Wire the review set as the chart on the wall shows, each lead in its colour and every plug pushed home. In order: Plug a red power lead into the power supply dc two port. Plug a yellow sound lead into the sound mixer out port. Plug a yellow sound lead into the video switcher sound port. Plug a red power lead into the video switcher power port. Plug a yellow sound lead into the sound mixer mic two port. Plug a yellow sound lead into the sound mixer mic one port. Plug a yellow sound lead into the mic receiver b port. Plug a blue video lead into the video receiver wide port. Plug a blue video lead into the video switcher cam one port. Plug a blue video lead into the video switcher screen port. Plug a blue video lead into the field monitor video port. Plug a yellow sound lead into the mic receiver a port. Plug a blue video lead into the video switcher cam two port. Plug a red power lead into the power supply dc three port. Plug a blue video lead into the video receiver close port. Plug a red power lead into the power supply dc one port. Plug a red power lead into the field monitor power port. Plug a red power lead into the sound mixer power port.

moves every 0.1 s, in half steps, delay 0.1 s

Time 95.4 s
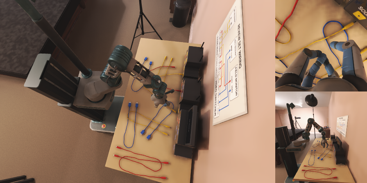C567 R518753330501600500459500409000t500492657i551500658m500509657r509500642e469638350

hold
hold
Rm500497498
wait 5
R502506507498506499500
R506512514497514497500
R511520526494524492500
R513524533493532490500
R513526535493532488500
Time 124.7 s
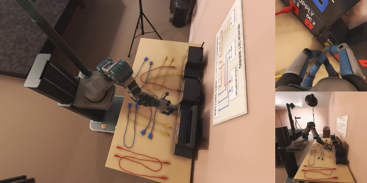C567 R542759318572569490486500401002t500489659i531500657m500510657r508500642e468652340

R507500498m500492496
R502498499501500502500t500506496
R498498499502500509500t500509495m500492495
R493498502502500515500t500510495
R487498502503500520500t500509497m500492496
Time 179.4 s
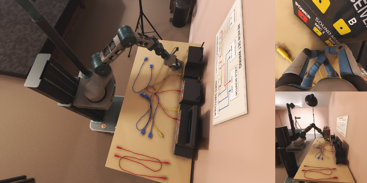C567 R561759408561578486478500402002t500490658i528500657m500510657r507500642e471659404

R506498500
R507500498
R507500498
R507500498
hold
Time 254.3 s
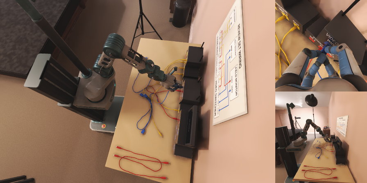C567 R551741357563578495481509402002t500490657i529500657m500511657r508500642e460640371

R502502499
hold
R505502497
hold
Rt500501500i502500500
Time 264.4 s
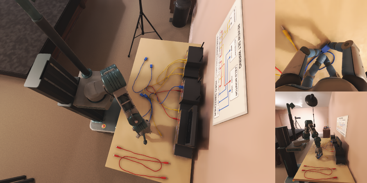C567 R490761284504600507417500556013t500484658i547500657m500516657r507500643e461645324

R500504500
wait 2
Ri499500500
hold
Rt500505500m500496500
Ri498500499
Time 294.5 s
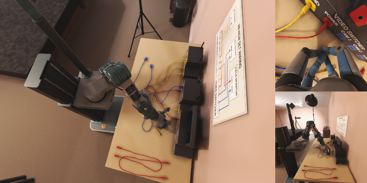C567 R525761293539591487471499404015t500489658i524500657m500523665r507500643e466648334

Rt500505500
R501502496t500506499
Rt500506497
Rt500505496
Rt500500498m500497499
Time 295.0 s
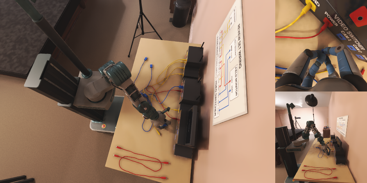C567 R525761293539591487471498404015t500491658i524500657m500525665r508500642e466647334

R499504502502500501500t500499498
R498510506504500501500
R498512508t500501498
R498514508504500501500t500503499
Rt500504500
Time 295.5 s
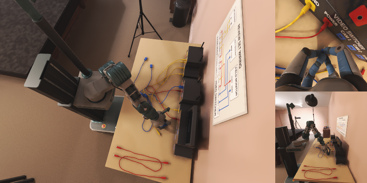C567 R525761292540591487471499404016t500489657i524500657m500524665r508500642e466648334

Rt500505500m500497500
Rt500505500
R501502498500500500500
R501502498
Rt500504497
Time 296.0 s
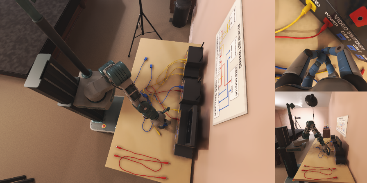C567 R525761293540591486471498404015t500491659i524500657m500525666r508500642e466647334

Rt500502497m500497499
Rt500499498
hold
R499508504504500501500
R498512508506500502500t500502499
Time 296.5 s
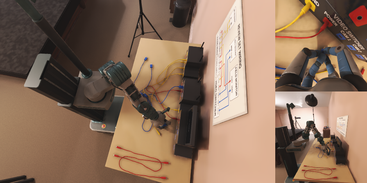C567 R525761292540591487471499404016t500489657i524500657m500524665r508500642e466647334

R497514510t500503499
R500500500500500500500t500505500
Rt500505500m500497500
Rt500505500
hold
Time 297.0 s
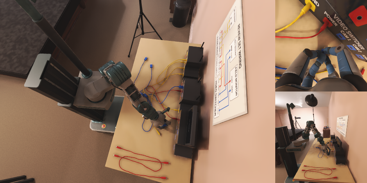C567 R525761293540591487471499404015t500491659i524500657m500525666r508500642e466647334

Rt500504497m500497499
R500504500t500501498
R501510504501500502500t500497499
R500514508503500503500t500497499
hold
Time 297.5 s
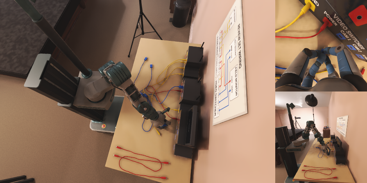C567 R525761292539591487471499404017t500488658i524500657m500525666r507500643e466647334

Rt500501499
Rt500502500m500499500
hold
R500500500500500500500t500503500
Rt500505500m500498500
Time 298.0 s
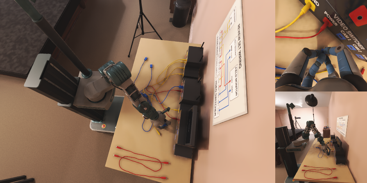C567 R525761293539591486471498404017t500489658i524500657m500525666r507500643e466647335

Rt500506499
hold
R502502499t500505497
hold
R499508502504500501500t500501497
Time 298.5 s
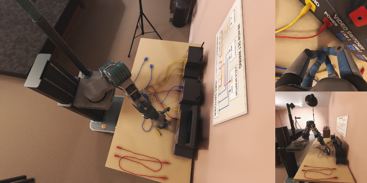C567 R525761293539591486471498404015t500491658i524500657m500525666r508500642e466647334

R498514506506500502500t500500498m500498500
Rt500500498
R502500501500500500500
Rt500502500
R501502498t500503501
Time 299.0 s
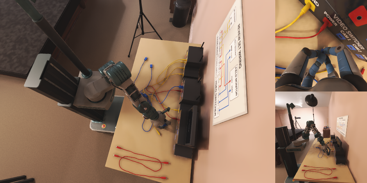C567 R525761292539591486471498404016t500489657i524500657m500524667r508500642e466647334

Rt500505500
Rt500505500
Rt500505499
R499506502502500501500t500505498
R498512508504498501500t500502497
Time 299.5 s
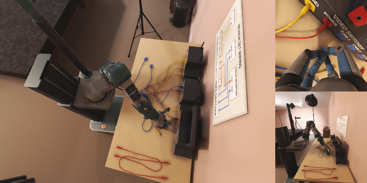C567 R525761292540591487471499404015t500491659i524500657m500525667r508500643e466647334

R497514510t500498499m500499500
R498514508503500503500t500495500
R498514508t500497499
Rt500500499
Rt500502499
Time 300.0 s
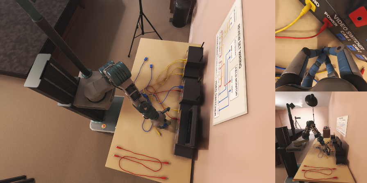C567 R525761293540591486471498404019t500488657i524500657m500525667r507500643e466647334

Rt500503500
Rt500495499i504500499m500504500
Rt500495499
R496514507t500495499
R496514505506500502500t500493501i505500500m500501500
Ri505500500
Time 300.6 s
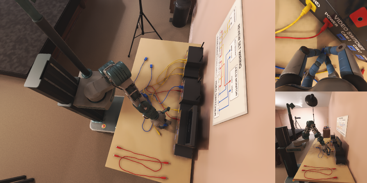C567 R525761293540591486471498404025t500484656i528500656m500527666r507500643e466647334

Ri506500500
Ri506500501
Rt500499500i507500501
Ri507500500
Ri506500500
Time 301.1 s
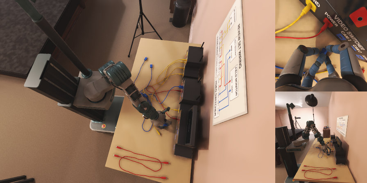C567 R525761293540591487472498404030t500478657i537500657m500527666r507500643e466647334

Ri506500500
Ri507500500
hold
R494510507
R492500506505500504500
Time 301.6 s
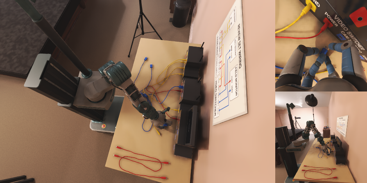C567 R525761293540591487472498404030t500478657i546500657m500527666r507500643e466647334

R492488506509500513500
R493472504511500526500
R493460502513500541500
R493460502516500553500
R496464501516502553500
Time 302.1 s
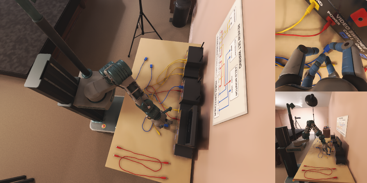C567 R522755294519598495472500404031t500478657i547500657m500527667r507500643e470646335

R498474499513502541500
R499484502507500525500
R499492502503500511500
R500498500501500504500
R500500500
